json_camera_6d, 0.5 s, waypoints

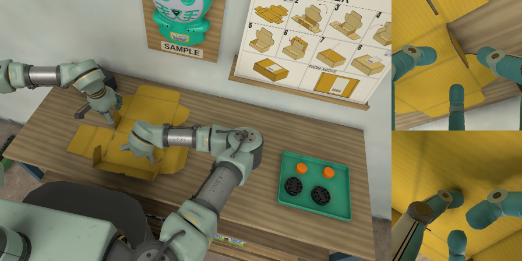R -200 63 983, -23 21 95, -35 89 -28, 9, tips 0 0 146, 16 10 108, -16 10 108. L -306 -62 965, -1 39 92, -98 -17 6, 48, tips 0 32 147, 28 -16 146, -28 -16 147. Base. Camera 884, 4 -54 -84
{"right": {"position": [-0.200, 0.063, 0.983], "rotation": [0.905, 0.402, 0.136, -0.354, 0.892, -0.280], "gripper": 0.009, "thumb": [0.000, 0.000, 0.146], "index": [0.016, 0.010, 0.108], "middle": [-0.016, 0.010, 0.108]}, "left": {"position": [-0.306, -0.062, 0.965], "rotation": [-0.178, 0.905, -0.386, -0.984, -0.167, 0.061], "gripper": 0.048, "thumb": [0.000, 0.032, 0.147], "index": [0.028, -0.016, 0.146], "middle": [-0.028, -0.016, 0.147]}, "base": [0.000, 0.000, 0.000]}

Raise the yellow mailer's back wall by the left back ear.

{"right": {"position": [-0.199, 0.078, 0.997], "rotation": [0.906, 0.406, 0.115, -0.357, 0.883, -0.305], "gripper": 0.014, "thumb": [0.000, -0.007, 0.151], "index": [0.016, 0.010, 0.108], "middle": [-0.017, 0.009, 0.109]}, "left": {"position": [-0.303, -0.048, 1.003], "rotation": [-0.215, 0.898, -0.384, -0.977, -0.199, 0.082], "gripper": 0.026, "thumb": [0.000, 0.018, 0.145], "index": [0.015, -0.009, 0.145], "middle": [-0.015, -0.009, 0.144]}, "base": [0.000, 0.000, 0.000]}
